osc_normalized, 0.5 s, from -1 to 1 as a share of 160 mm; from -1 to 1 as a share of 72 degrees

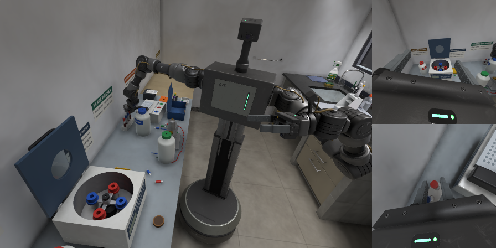R 14 -835 109, -36 -55 -75, -84 54 1, 30. L 547 157 644, 41 -91 -7, -87 -37 -32, 110. Base. Camera 1074 156 940, -76 -33 -56, -44 89 7

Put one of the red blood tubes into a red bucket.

[-0.003, -0.008, -0.007, 0.000, 0.000, 0.000, 0.72, 0.000, 0.000, 0.000, 0.000, 0.000, 0.000, -1.00, 0.000, 0.000, 0.000]
